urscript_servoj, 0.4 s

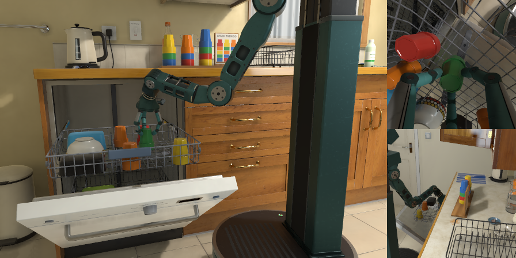R joints 23 22 87 -33 -74 -130, 512 -251 646, 10 -10 -99, -30 94 -12, 44, tips 0 -29 152, 27 15 152, -26 15 152. Torso joints 485. Base. Camera 440 983 890, -10 -98 -19, -99 11 -1
servoj([0.3953, 0.3821, 1.5109, -0.5763, -1.2931, -2.2718])
rq_move(180)
set_thumb([0.000, -0.029, 0.152])
set_index([0.027, 0.015, 0.152])
set_middle([-0.026, 0.015, 0.152])
set_torso([0.485])
set_base([0.000, 0.000, 0.0000])

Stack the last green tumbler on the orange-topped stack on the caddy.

servoj([0.3912, 0.4317, 1.6644, -0.5604, -1.4669, -2.3752])
rq_move(204)
set_thumb([0.000, -0.020, 0.149])
set_index([0.013, 0.008, 0.147])
set_middle([-0.012, 0.008, 0.147])
set_base([0.000, 0.000, -0.0005])
